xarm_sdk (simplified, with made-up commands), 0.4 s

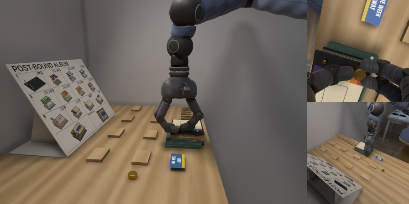R 581 -230 47, 0 0 -100, 83 56 0, 9, tips 0 -17 158, 15 13 159, -15 16 160. Base. Camera 347 365 295, 46 -85 -23, -88 -48 -1
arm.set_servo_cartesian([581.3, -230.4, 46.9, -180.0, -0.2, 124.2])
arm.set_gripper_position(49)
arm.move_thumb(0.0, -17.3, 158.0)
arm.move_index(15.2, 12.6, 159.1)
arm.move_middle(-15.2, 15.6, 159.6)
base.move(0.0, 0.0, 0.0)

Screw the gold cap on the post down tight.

arm.set_servo_cartesian([582.0, -229.2, 47.5, -179.9, -0.3, 95.0])
arm.set_gripper_position(0)
arm.move_thumb(0.0, -13.0, 155.7)
arm.move_index(15.2, 10.0, 157.9)
arm.move_middle(-15.2, 10.0, 157.0)
